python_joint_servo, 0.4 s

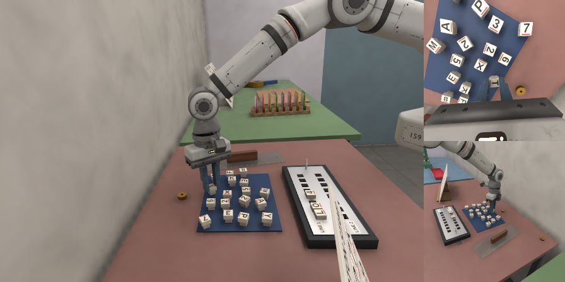R joints 13 64 62 0 54 69, 741 -162 44, 0 0 -100, 99 13 0, 20. Torso joints 540. Base. Camera 894 394 397, -27 -89 -37, -94 32 -9
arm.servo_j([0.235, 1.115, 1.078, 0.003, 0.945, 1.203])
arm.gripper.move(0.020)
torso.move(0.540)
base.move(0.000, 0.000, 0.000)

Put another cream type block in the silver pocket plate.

arm.servo_j([0.212, 0.954, 1.263, 0.003, 0.919, 1.302])
arm.gripper.move(0.000)
base.move(0.000, 0.000, -0.001)
